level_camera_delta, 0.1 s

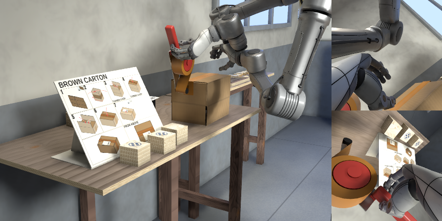R 40 147 1646, -85 0 52, -36 72 -59, 18, tips 16 33 134, 26 68 135, 7 64 135, -11 60 131. L 231 219 1791, -44 58 68, 32 81 -49, 41, tips 14 -21 134, 25 -79 135, 6 -78 135, -11 -80 131. Base. Camera 485, 0 24 97, 100 0 0

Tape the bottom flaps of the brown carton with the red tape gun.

R501489505498500501485t496526491i497480492m500494497r500497499 L501499501500500500499t500499500i500500500m500500500
